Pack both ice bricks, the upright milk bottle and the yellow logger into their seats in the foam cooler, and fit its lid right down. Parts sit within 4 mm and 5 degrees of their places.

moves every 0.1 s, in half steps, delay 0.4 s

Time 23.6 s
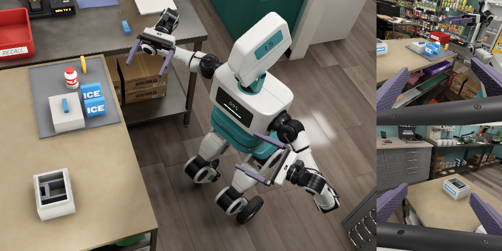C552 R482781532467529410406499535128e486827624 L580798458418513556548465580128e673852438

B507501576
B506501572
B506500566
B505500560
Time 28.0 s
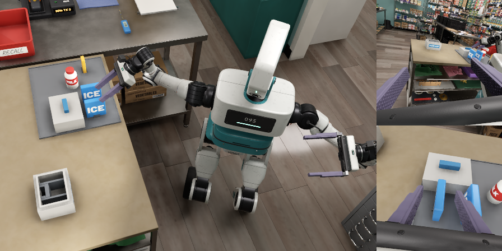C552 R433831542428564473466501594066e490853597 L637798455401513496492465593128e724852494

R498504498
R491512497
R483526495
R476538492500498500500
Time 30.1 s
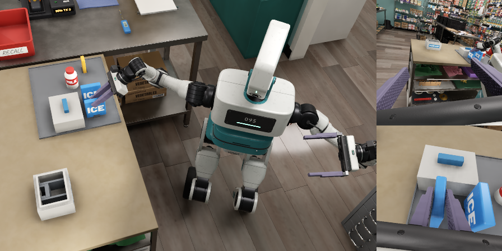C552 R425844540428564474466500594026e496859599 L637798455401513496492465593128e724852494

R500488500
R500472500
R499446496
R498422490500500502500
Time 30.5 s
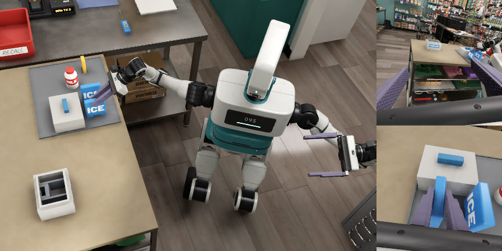C552 R425844540428564474466500594022e496859599 L637798455401513496492465593128e724852494

R496410474499500504500
R493408453499500506500
R489422429499502506500
R486444409499502504500
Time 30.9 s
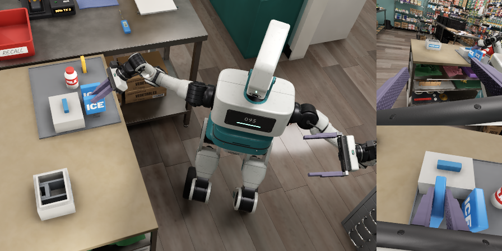C552 R425836539428565474466500594022e492855597 L637798455401513496492465593128e724852494

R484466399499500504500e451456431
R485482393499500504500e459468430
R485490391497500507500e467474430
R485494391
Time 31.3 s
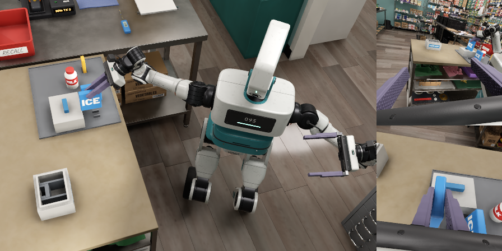C552 R424819530427563474466500594022e477841587 L637798455401513496492465593128e724852494

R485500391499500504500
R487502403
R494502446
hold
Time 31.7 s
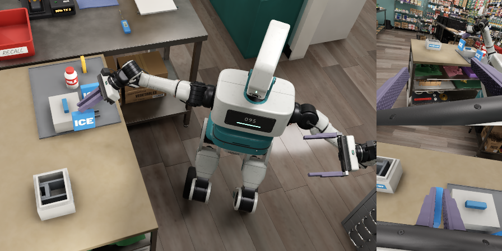C552 R420814504425560473467500594002e467832572 L637798455401513496492465593128e724852494

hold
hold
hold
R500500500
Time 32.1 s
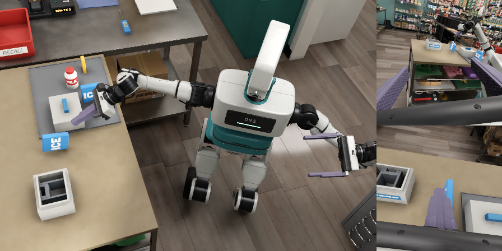C552 R418814488424559474467499594000e464824561 L637798454401513496492464593128e724852494

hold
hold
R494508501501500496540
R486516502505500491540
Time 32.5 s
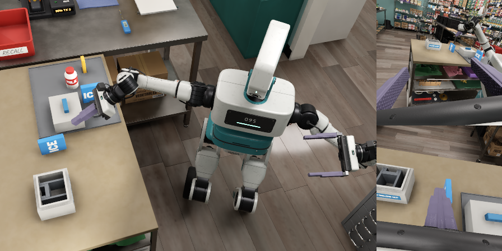C552 R418814488424559473467500594000e464825562 L637798455401513496492465593128e724852494

R474532504507498483540
R464544506508496476540
R457552507510496472540
R455554507511498470540
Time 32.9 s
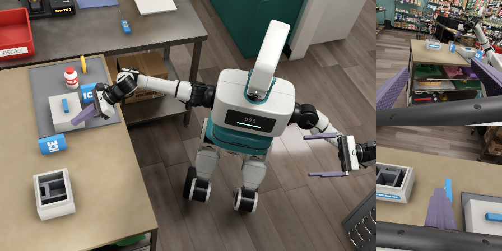C552 R417815488425561474467500594000e464825562 L637798455401513496492465593128e724852494

R455554507511498470528
R455552509512496472500
R457550509510496472500
R463546508508498474500
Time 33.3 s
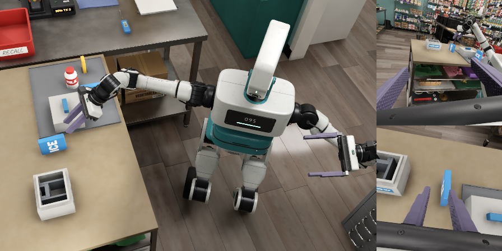C552 R409825490438575477465499594049e464824561 L637798455401513496492465593128e724852494

R473534506507498483500
R483520505504498489500
R492508501
hold
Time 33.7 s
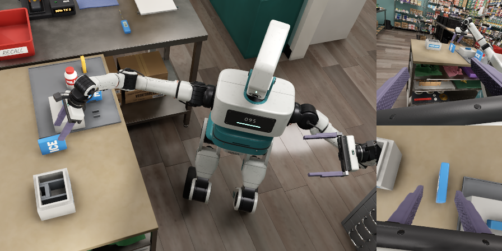C552 R399836491457589483462500593066e463820555 L637798455401513496492465593128e724852494

hold
hold
R496510499
R491522497
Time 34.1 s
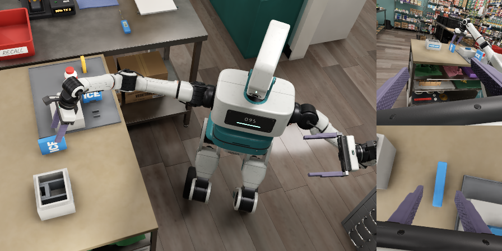C552 R396841492465592485461500592066e462817551 L637798455401513496492465593128e724852494

R487540496
R485552494
R485552494
R487542494
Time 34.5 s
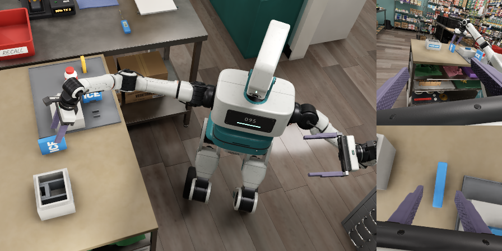C552 R396842492464592485461500592066e462817551 L637798455401513496492465593128e724852494

R491532495
R493524497
R498512498
R500504500
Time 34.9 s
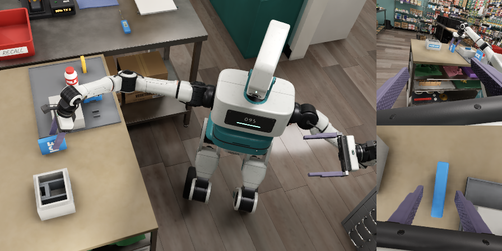C552 R393851491464592485462500592066e462819552 L637798455401513496492465593128e724852494

hold
hold
R500500500500500500460
R500498500500500500460
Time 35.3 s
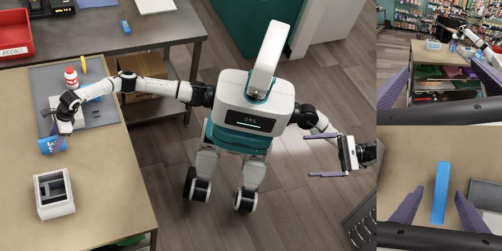C552 R391856490464592485461500592066e462820553 L637798455401513496492465593128e724852494

R500498500500500500460
R500500500
hold
R500500500500500500460
R500500500500500500472
hold
R500492500
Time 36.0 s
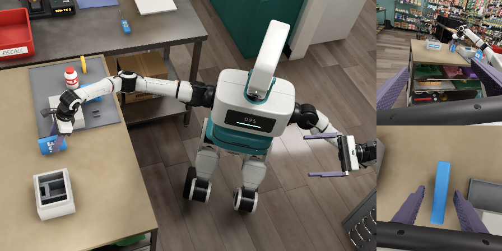C552 R391856490464592485461500592050e462820553 L637798455401513496492465593128e724852494

R500480500
R504470499500506502500
R510466500500516502500
R524466498500526500500
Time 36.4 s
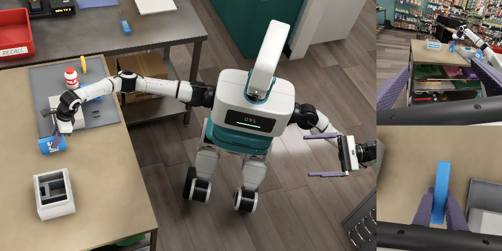C552 R391856490464592485461500592022e462820553 L637798455401513496492465593128e724852494

R546470495500532500500
R570476493500532500500
R588484492500530498500
R596492491500530498500
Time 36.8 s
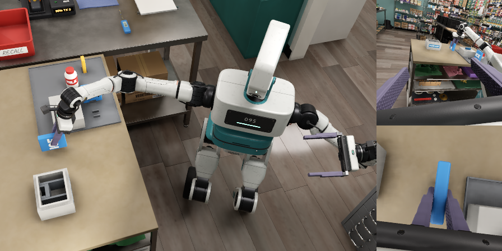C552 R393850490463592488469500595022e462819552 L637798455401513496492465593128e724852494

R600496490502530498500
R592498490502526498500
R574500492500520498500
R562502494500518498500e501482496 Le500500500
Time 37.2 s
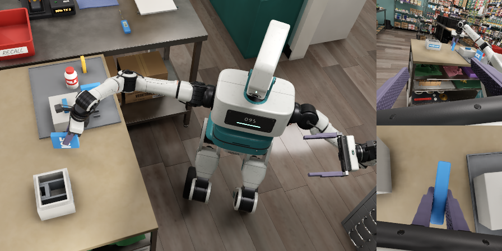C552 R406846489461592495489500599022e462819552 L637798455401513496492465593128e724852494

R562502492500518498500e503468495
R577504490500524498500e505456493
R588512492502528498500e506454487
R580520495502530498500e507456483
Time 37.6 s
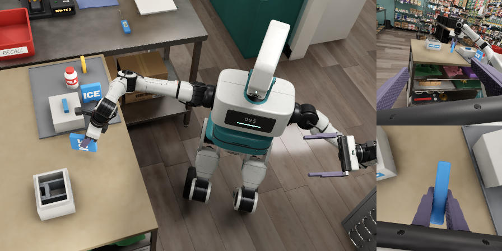C552 R426846487460592504510501599022e462818551 L637798455401513496492465593128e724852494

R562528496500528498500e508462487
R538532496500516498500e505476493
R520530497e502490500
R508524499e501496504
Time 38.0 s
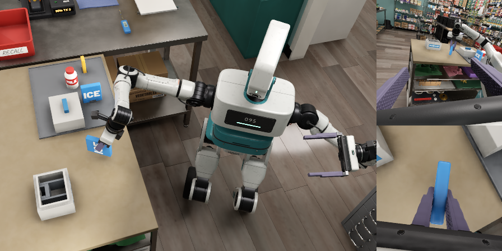C552 R443848485462592511528500596022e463810549 L637798455401513496492465593128e724852494

R502516500e501498506
R500508500e502494502
R500504500e502494502
hold
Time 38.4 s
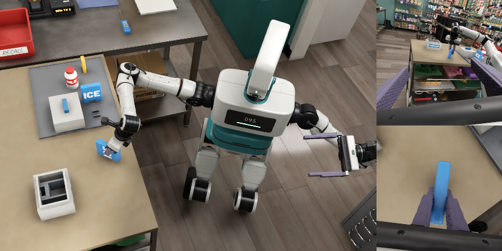C552 R450854484464592515538500592022e464804548 L637798455401513496492465593128e724852494

hold
R500500500500500500530
hold
hold
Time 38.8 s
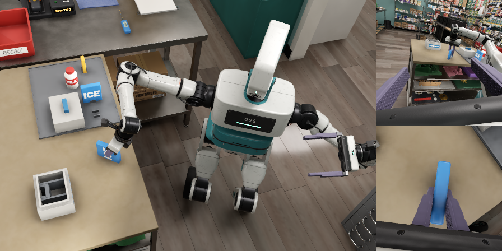C552 R450856484464592515538500593022e465803548 L637798455401513496492465593128e724852494

hold
hold
hold
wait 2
R498502500497500496500
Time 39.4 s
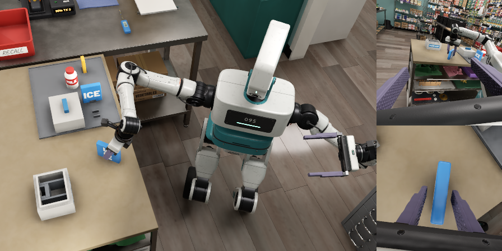C552 R450856484464592515538500593052e465803548 L637798455401513496492465593128e724852494

R496502501497500492500e499504508
R492504503496500485500e499508516
R489504506493502479500e497516521
R487506506490502473500e495528521
R485504506489500469500e495534517
R485504506489498467500
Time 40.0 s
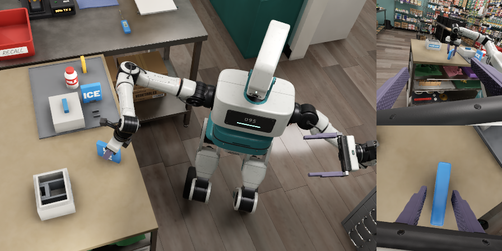C552 R450857484467593514538500593052e465804549 L637798455401513496492465593128e724852494

R485504508489500467500
R483504509489500469500
R483502507489500469500
R487502506489500471500
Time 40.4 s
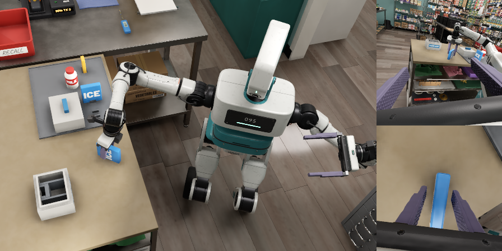C552 R447858486486599507538499592052e464810553 L637798455401513496492465593128e724852494

R487500506492502477500
R490500504496500485500
R494500501496500490500
hold
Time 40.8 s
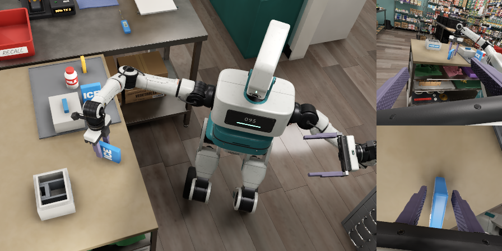C552 R443858487511599498537498593052e463815554 L637798455401513496492465593128e724852494

hold
hold
R500500500500500500460
R500500500500500500460
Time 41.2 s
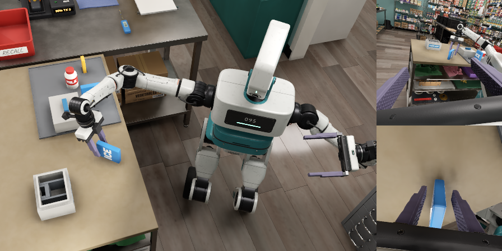C552 R441858488524597494537497593052e463814554 L637798455401513496492465593128e724852494

R500500500500500500460
hold
hold
R500500500500500500464
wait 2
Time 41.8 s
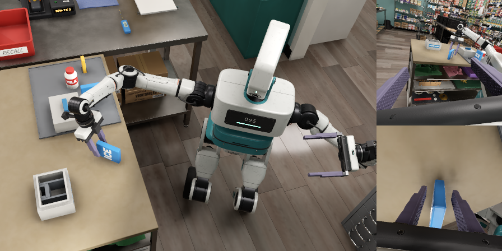C552 R441858488525597493537497593052e463814554 L637798455401513496492465593128e724852494

R500498500
R500486502
R500468500500500502500
R498450498500496510500
R494440499499492520500
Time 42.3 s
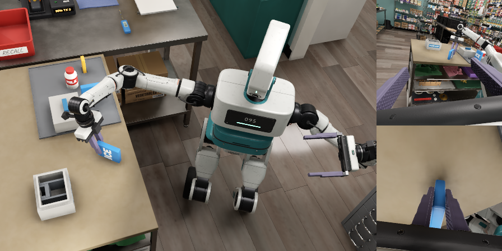C552 R441858488525597493537497593022e463814554 L637798455401513496492465593128e724852494

R489434496500490528500e513448506
R489432492501490532500e519428507
R486434486499490535500e526422508
R483438482499488535500e527430504
